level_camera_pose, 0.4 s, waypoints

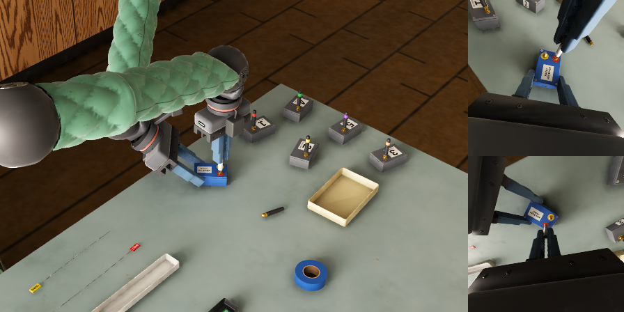R 22 1004 1237, 0 100 0, 72 0 69, 7. L -25 1060 1248, 77 64 1, 1 0 -100, 44. Camera 1879, 3 63 78, 100 -5 0
R505751559500600500572500569007 L494765562577564501501500400044

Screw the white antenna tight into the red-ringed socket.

R505751559500600500599500489000 L494765562577564501501500400034
